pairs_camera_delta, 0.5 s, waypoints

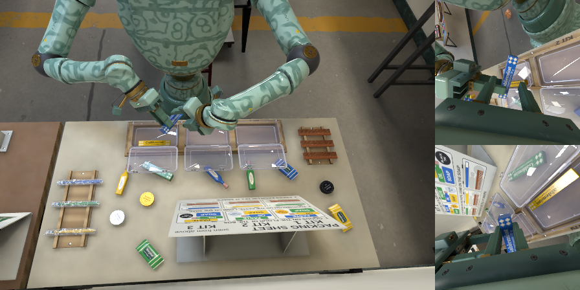R -167 -70 860, 55 67 49, -65 -3 76, 23. L -117 -86 843, -64 -3 76, 56 66 50, 48. Base. Camera 883, 6 -45 -89

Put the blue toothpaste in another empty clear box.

R: position x=+0 y=+0 z=+0 grip=-10 | L: position x=-24 y=+2 z=+25 rotation rx=-0.8 ry=-0.4 rz=+0.7 | base forward=+0 left=+0 turn_left=+0.0
